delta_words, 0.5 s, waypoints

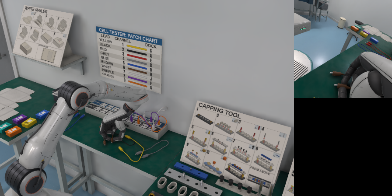R -194 986 1290, -5 97 -22, -97 0 23, 0, tips 24 51 154, 26 79 156, 9 61 97, -14 57 87, -30 57 79. Base. Camera 983, 0 49 87, 100 1 0

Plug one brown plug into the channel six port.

R up 27t502511495i502490495m500501493r499501494l500502494
